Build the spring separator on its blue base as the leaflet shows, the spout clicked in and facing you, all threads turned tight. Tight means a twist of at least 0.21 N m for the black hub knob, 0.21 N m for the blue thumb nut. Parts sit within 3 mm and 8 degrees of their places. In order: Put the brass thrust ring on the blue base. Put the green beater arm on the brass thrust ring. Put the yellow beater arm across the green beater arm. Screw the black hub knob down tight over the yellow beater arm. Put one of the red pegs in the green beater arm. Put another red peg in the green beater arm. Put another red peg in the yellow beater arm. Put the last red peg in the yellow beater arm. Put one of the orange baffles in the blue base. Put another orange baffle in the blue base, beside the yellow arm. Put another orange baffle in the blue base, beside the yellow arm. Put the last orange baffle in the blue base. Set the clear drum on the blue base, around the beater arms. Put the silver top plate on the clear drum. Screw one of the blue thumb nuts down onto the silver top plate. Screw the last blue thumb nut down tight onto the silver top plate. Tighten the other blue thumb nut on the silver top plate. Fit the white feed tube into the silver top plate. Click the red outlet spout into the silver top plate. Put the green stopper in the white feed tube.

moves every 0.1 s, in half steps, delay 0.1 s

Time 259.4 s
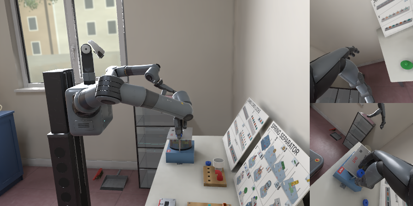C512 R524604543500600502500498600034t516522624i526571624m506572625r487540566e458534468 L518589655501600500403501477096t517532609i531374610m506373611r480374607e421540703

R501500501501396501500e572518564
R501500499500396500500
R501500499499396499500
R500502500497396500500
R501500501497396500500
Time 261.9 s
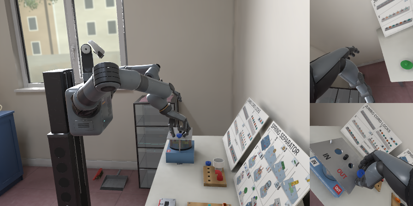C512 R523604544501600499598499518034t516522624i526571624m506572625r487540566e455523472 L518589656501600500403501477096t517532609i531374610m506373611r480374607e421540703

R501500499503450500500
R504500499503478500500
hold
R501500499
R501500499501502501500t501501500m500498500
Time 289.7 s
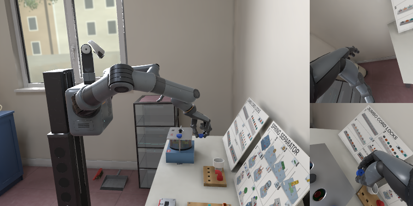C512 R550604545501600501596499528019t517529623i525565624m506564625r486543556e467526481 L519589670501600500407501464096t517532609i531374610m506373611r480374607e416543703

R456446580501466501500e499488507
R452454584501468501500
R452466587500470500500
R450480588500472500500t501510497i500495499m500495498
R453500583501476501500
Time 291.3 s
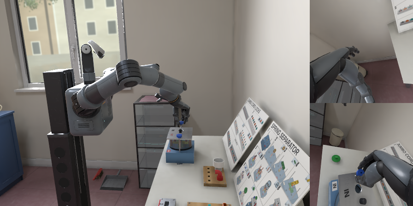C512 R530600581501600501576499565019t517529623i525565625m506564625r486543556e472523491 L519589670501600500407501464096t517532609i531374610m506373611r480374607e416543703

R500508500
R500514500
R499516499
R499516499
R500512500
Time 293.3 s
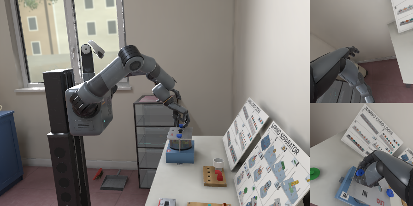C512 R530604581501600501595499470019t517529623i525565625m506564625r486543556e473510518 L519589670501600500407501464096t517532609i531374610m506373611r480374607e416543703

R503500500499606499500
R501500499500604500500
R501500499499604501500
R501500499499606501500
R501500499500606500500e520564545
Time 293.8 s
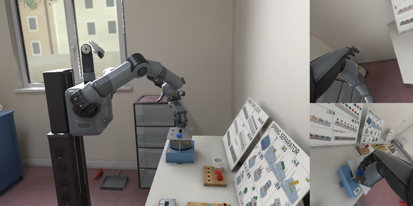C512 R531604581501600499527499404019t516529623i525564625m506563625r486543556e478518538 L519589670501600500407501464096t517532609i531374610m506373611r480374607e416543703

R500500497500604500500
R500500497500604500500
R500500497500606500500
R500500497500604500500t503516496m500493498
R500500497500604500500
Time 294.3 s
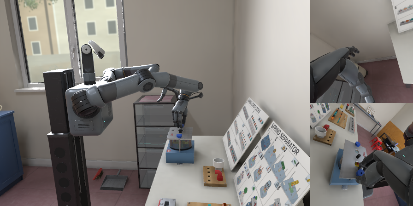C512 R531604581500600498433499426019t516529623i525564625m506564625r486543556e484537545 L519589670501600500407501464096t517532609i531374610m506373611r480374607e416544703

R500500497500604500500
R499502496500606500500
R499502496503606500500e514492419
R499500499503604500500
R499502499501606499500
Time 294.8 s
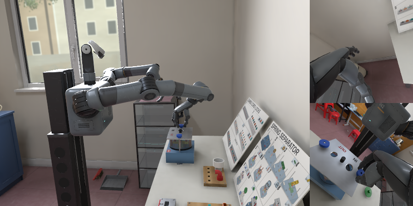C512 R531604580499600499401499515019t517529624i525564625m506564625r486543556e489545533 L519589670501600500407501464096t517532609i531374610m506373611r480374607e416543703

R499502499501606499500e487460390
R499500499501606499500
R497500500503606500500
R497500500503606500500
R497500500501606499500e455446429
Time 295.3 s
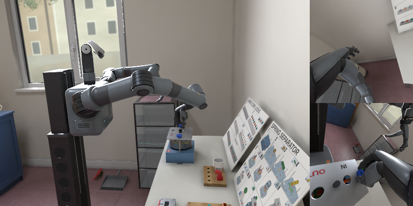C512 R530604580499600500459499591019t517529624i525564625m506563625r486543556e484535506 L519589670501600500407501464096t517532609i531374610m506373611r480374607e416543703

R497502500500606497500
R496502501500606497500
R496502501501598499500
R497500500501560499500
hold
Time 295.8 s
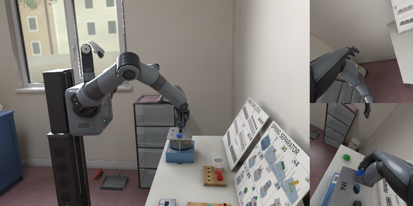C512 R530604581500600501548499587019t516529624i525565625m506564625r486543556e472516498 L519589670501600500407501464096t517532609i531374610m506373611r480374607e416543703

R499502501500504500500
hold
R497500500t504515496m500493497
Rt503511497i500494498m500494498
R499500501499496499500t501504499i500498499m500498499
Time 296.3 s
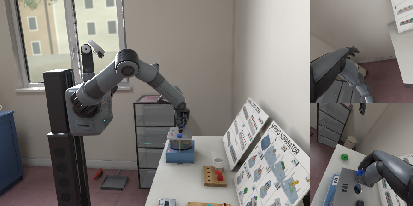C512 R530604581500600502552499585019t517529624i525565625m506564625r486543556e471513500 L519589670501600500407501464096t517532609i531374610m506373611r480374607e416543703

R497500500500494500500t499500500i500501500m500501500
R497500500500494500500t499499500i500501500m500502500
R499500501500494500500t500498500i500502500m500502500
R499500501501494499500t500497500i500502500m500502500
R500500500501494499500t500494500i500505500m500506500r500499502
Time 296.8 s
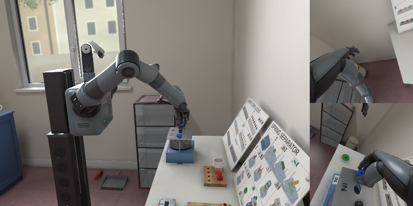C512 R530604581500600501548499588024t517526624i525567625m506567625r486543556e471514499 L519589670501600500407501464096t517532609i531374610m506373611r480374607e416543703

R500498500500496500500m500507500r500499505
R500498500500488500500t500497500m500504500r500499505
R500500500500452500500r500499506
R503502497500416500500r500499505
R504502496501400501500r500499504
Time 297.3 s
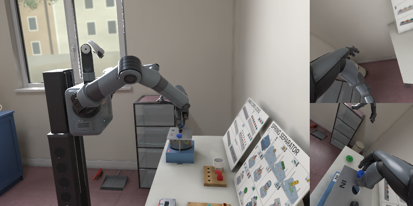C512 R530604581500600501523499597034t517521624i526571625m506572625r487541563e474520496 L518589670501600500407501464096t517532609i531374610m506373611r480374607e416543703

R503500497501396501500e546564542
R500500500501394501500r500500501
R500498503501394501500r500500501
R501500501500394503500
R501500499499396501500e524536610
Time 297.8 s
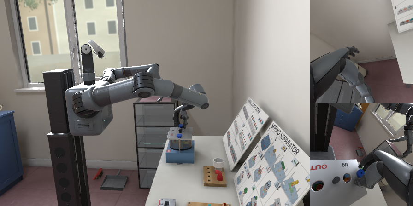C512 R531604580499600501432498573034t517521624i526571625m506572625r487540566e485537508 L519589670501600500407501464096t517532609i531374610m506373611r480374607e416543703

R501500501500396500500
R500500503499394499500
R500500503499394499500
R500498503497396500500
R499498501497396500500
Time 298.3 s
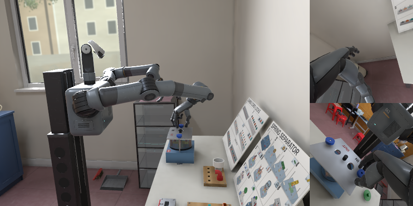C512 R531605580499600501401499483034t517521624i526571625m506572625r487540567e489546535 L519589670501600500407501464096t517532609i531374610m506373611r480374607e416543703

R499498501499394499500
R499498501499394499500e481442526
R500498500499394499500
R501498501500396500500
R501496501500396500500e476426490
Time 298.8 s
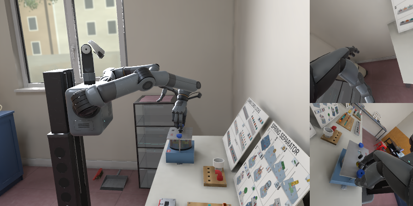C512 R531605581500600499460499408034t517521624i526571625m506572625r487540567e484535545 L519589670501600500407501464096t517532609i531374610m506373611r480374607e416543703

R499498501500396500500
R497498500500396500500
R497498500500398500500
R499498501500398500500
R499500501500398500500e479456435
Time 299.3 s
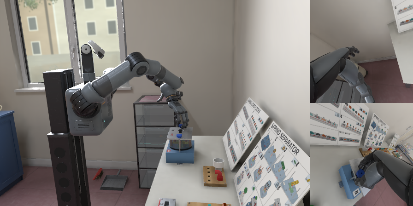C512 R531604581501600499555499417034t517521624i526571625m506572625r487540567e478517537 L519589670501600500407501464096t517532609i531374610m506373611r480374607e416543703

R497498500501398501500
R496500499501396501500
R499500499501396501500e487494407
R500500497501400501500
R500502497501404501500
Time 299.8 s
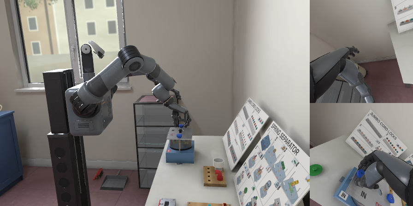C512 R530604582501600500600499501034t517521624i526571625m506572625r487540567e473510515 L519589670501600500407501464096t517532609i531374610m506373611r480374607e416543703

R500502497501412501500
R500502497503420503500
R503500497503434503500e512586422
R504500496501462501500
R504502496
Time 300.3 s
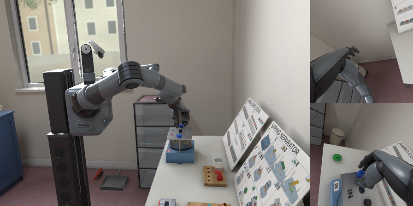C512 R530604581501600501574498568034t517521624i526571625m506572625r487540567e474524492 L519589670501600500407501464096t517532609i531374610m506373611r480374607e416543703

hold
hold
R501500499501504501500t500504500i500497500m500495500
Rt500506500i500495500m500494500
R500500497500506500500t500506500m500494499
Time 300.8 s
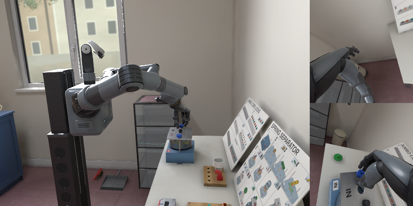C512 R530604581501600501573499568030t517523624i526570625m506570625r487540567e474527490 L519589670501600500407501464096t517532609i531374610m506373611r480374607e416543703

R499500499500506500500t500505500i500495500m500494499
R499500501500506500500t500499500i500495500m500494500
R499500501500510500500i500495500m500499500
R499502501499532501500t501506498i500499499m500499499
R499502501499558501500t501513497i500497498m500496497r500500497
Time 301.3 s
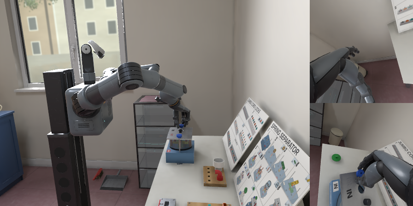C512 R530604581501600502579499561023t516525624i525564625m506565625r487540567e474525491 L519589670501600500407501464096t517532609i531374610m506373611r480374607e416543703

R499500501499574499500t502517496i500494498m500493497
R500498500497588497500i499493498m500492497r500500497
R503498500499600499500m500491497r500500497
R503498500499604499500r500500497
R503498500497604497500t501514496r500500497e513496602
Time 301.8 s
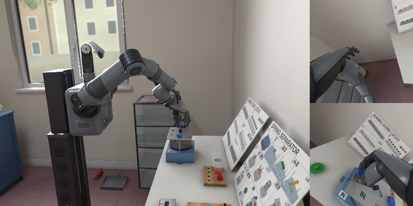C512 R530604581500600501599500487019t517529623i525564624m506565624r487540562e475513510 L519589670501600500407501464096t517532609i531374610m506373611r480374607e416543703

R501498499497604497500m500492497r500500497
R501498499499604499500
R501500499499604499500r500501497
R500500497499604499500
R500498497500604500500
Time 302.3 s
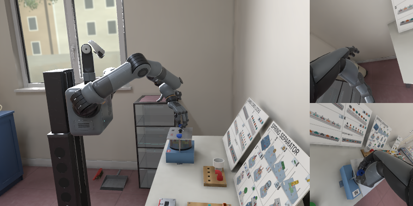C512 R531605581501600499543499410019t516529623i525563624m506565625r487541558e479518533 L519589670501600500407501464096t517532609i531374610m506373611r480374607e416543703

R500500497499604501500r500501499
R499500496499602501500e516564535
R499500496499602499500
R497500497499602499500
R497500497500602500500
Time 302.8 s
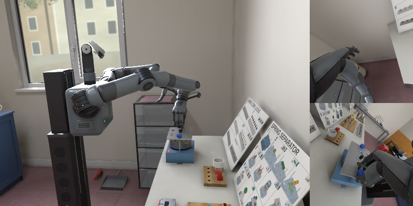C512 R531605581500600498448499414019t516529623i525563624m506565625r487542557e484536544 L519589670501600500407501464096t517532609i531374610m506373611r480374607e416543703

R497500497500602500500e513544487
R497500497499604499500
R497500500499604499500
R499500499501604499500
R499500499501604499500
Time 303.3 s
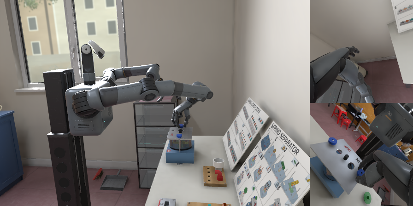C512 R531605580499600499400499496019t517529623i525563624m506565624r487542557e488547538 L519589670501600500407501464096t517532609i531374610m506373611r480374607e416543703

R497500500500604500500
R497500500500604500500e487462393
R497500500500604500500
R499500501501604499500
R499500501501604499500
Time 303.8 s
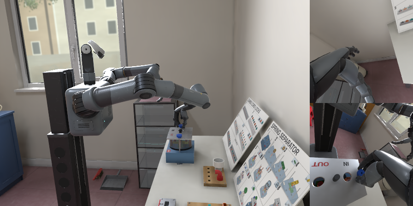C512 R530605580499600500442499581019t516529623i525563624m506565624r487542557e486539510 L519589670501600500407501464096t517532609i531374610m506373611r480374607e416543703

R499500501501604499500
R499500501499604499500e454436455
R500500503499604499500
R500500503500594500500
R500498500501554499500
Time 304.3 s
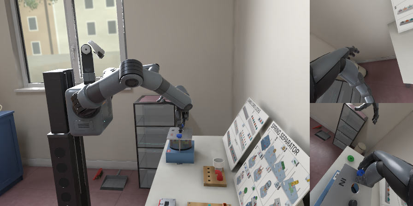C512 R530604581499600501535499594019t516529623i525563624m506565624r487542557e475523495 L518589670501600500407501464096t517532609i531374610m506373611r480374607e416543703

R500500500500518497500
Rt502512497i500496499m500493497r500501500
Rt502511497i500497499
R500500500500498500500t502508498i500498499m500495498
R500498500500496500500t500502500i500499500m500498500r500499500
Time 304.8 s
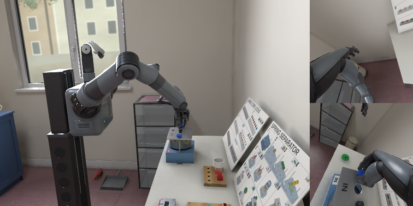C512 R530604581501600502549498587019t516529623i525563624m506565624r486543557e472516498 L519589670501600500407501464096t517532609i531374610m506373611r480374607e416543703

R500498500500496500500t500499500i500501500m500501500
R500498500500494500500m500501500
R500500500500494500500t500499500i500502500m500502500
R500500500500494500500t500498500i500502500m500502500
Rt500495500i500505500m500505500r500500502
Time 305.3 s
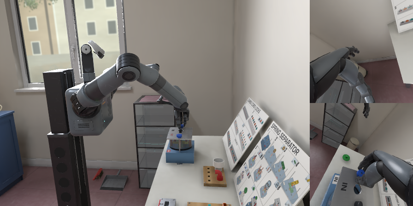C512 R530604581500600502545498589024t516526624i525565624m506567625r487542557e472517497 L519589670501600500407501464096t517532609i531374610m506373611r480374607e416543703

R500500500500496500500t500495500r500499505
R500500500500484500500t500497500i500504501r500499505
R501500499500448500500t501499500r500499506
R503500497501414501500r500499505
R504502496501400501500
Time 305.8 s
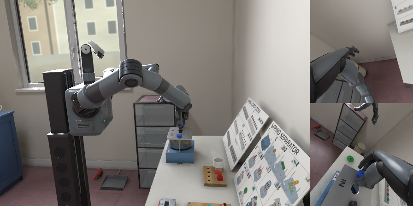C512 R530604581500600501518499598033t517522624i526571625m506571625r487540563e475523494 L518589670501600500407501464096t517532609i531374610m506373611r480374607e416543703

R501502499501396501500r500500502e545556552
R499500501501396501500
R500498503500396500500r500500501
R500500500499396501500
R500500500499396501500
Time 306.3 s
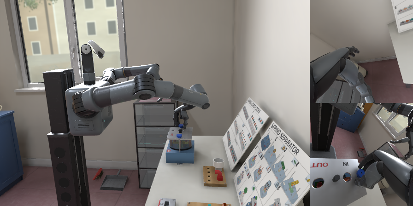C512 R531604580499600501429499570033t517522624i526571625m506572625r487540566e486539508 L519589670501600500407501464096t517532609i531374610m506373611r480374607e416543703

R501500501499394501500
R500498503497394500500
R499498504499396499500
R500498503499396499500
R499498501497396500500e481474563
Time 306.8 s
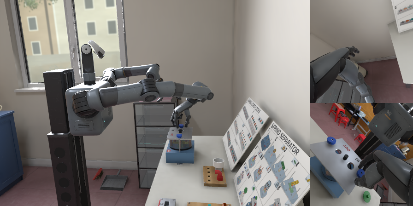C512 R531605580499600501402499479033t517522624i526571625m506572625r487540567e489547535 L519589670501600500407501464096t517532609i531374610m506373611r480374607e416543703

R500498503499396499500
R501498501499396499500
R500498500499396499500
R500498500499396499500
R499498501500396500500e476424488
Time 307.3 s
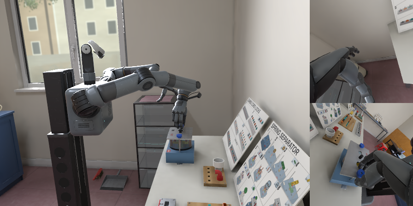C512 R531605581500600499463499407033t517522624i526571625m506572625r487540567e484535544 L519589670501600500407501464096t517532609i531374610m506373611r480374607e416543703

R499498501500398500500
R497498500500398500500
R499498501500398500500
R499498501501398501500
R497500500501398501500
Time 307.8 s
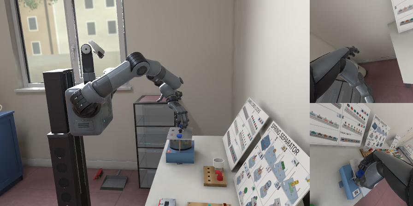C512 R531605581501600499558498418033t517522624i526571625m506572625r487540567e478517536 L519589670501600500407501464096t517532609i531374610m506373611r480374607e416543703

R497500500500398500500e480468422
R497498500500398500500
R499500499501398501500
R499502499503400503500e492514403
R499502496501404501500
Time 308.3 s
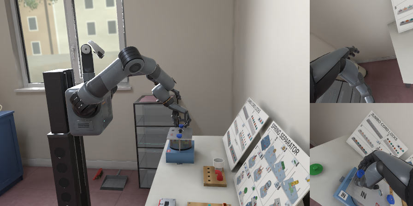C512 R530604582501600500600499503033t517522624i526571625m506572625r487540567e474511514 L518589670501600500407501464096t517532609i531374610m506373611r480374607e416543703

R499500496501414501500
R500500497503422503500
R504500499503436503500e512586425
R506502497501466501500
R504502496501490501500
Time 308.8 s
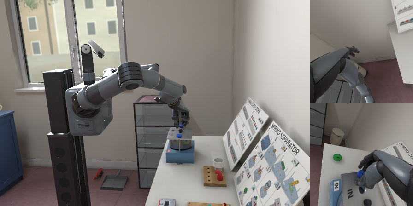C512 R530604581501600501573498568033t517522624i526571625m506572625r487540567e474525491 L519589670501600500407501464096t517532609i531374610m506373611r480374607e416543703

hold
hold
R500502500501504501500t500504500i499494500m500496500
R501502499501506501500t500506500m500494500
R501500499500506500500i499493500
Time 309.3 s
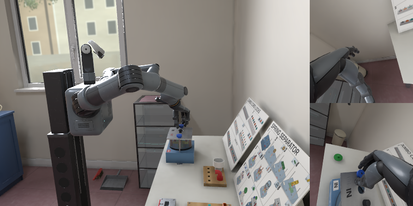C512 R530604581501600502573498568029t517523624i525568625m506570625r487540567e474528489 L519589670501600500407501464096t517532609i531374610m506373611r480374607e416543703

Rt500505500i499493500m500494500
R499500499500504500500t500499500i500498500m500494500
R499500499499512501500t500501500i500496499m500499500
R499502499499536501500t501507498i499494498m500498498r500500499
R497502500499560499500t501514496i499491497m500495497r500500497
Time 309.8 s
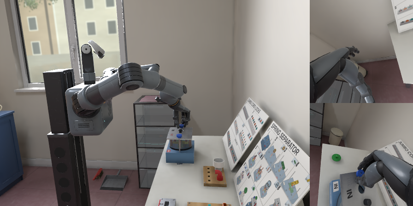C512 R530604581500600501579499561022t517526624i525564626m506565625r487540567e474526491 L519589670501600500407501464096t517532609i531374610m506373611r480374607e416543703

R499500501499576499500t502517495i499489496m500493496
R500500500499590499500r500500497
R501500499499602499500t503515496i499489497m500492497r500500497
R500498500499606499500m500493498r500500497e511482603
R500498500497606497500r500500497
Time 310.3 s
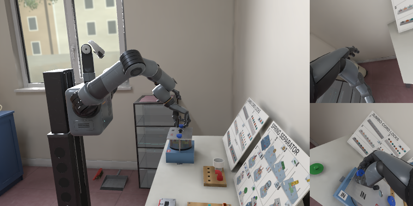C512 R530605581501600501599500485019t516528623i525564625m506564624r487540562e475514510 L519589670501600500407501464096t517532609i531374610m506373611r480374607e416543703

R500498500496604499500
R501500499497604500500r500501497
R501500499499604499500
R500500497499604499500
R500500497500604500500r500501499e516554555
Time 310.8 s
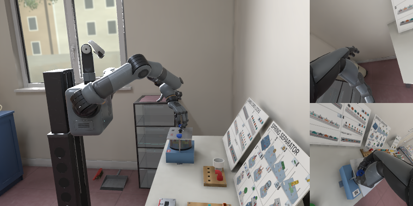C512 R531605581501600499541499409019t517528623i525564625m506564624r487541558e480519533 L519589670501600500407501464096t517532609i531374610m506373611r480374607e416543703

R499500499500602500500
R499500499499602499500
R499500499500602500500r500501499
R499500499500602500500
R499500499499602499500e513556501
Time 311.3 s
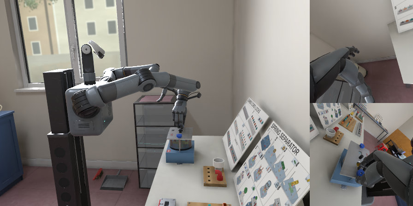C512 R531605581500600499447499415019t517528623i525564625m506563624r486542557e485536543 L519589670501600500407501464096t517532609i531374610m506373611r480374607e416543703

R499500499499604499500
R499500499500604500500e514528466
R499500499500602500500
R499500499500602500500
R499500499501604499500
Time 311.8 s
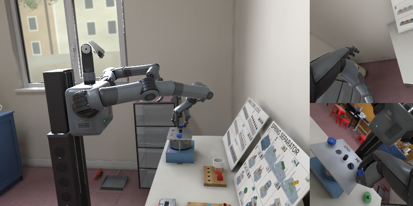C512 R531605580499600499400499497019t517528623i525564625m506563624r486543556e488546537 L519589670501600500407501464096t517532609i531374610m506373611r480374607e416543703

R499500499501604499500
R497500500500604500500e486464391
R499500501500604500500
R499500501500604497500
R499500501500604497500
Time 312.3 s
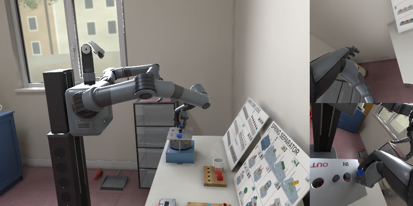C512 R530605580498600500443499582019t517528623i525564625m506563624r486543556e486539510 L519589670501600500407501464096t517532609i531374610m506373611r480374607e416543703

R499500501500604497500
R499500501500604497500e453434454
R499500501500604497500
R497500500500590497500
R497500500501550499500
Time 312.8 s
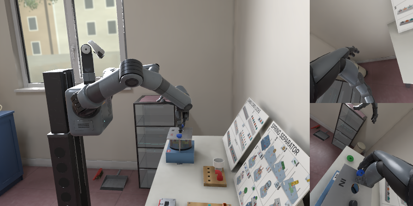C512 R530605581499600501536499593019t517528623i525563625m506563624r486543556e475523495 L518589670501600500407501464096t517532609i531374610m506373611r480374607e416543703

hold
R499500499499502499500
Rt503515496
Rt503511497i499491497m500496498
R499500499500498500500t502507499i500494499m500497499
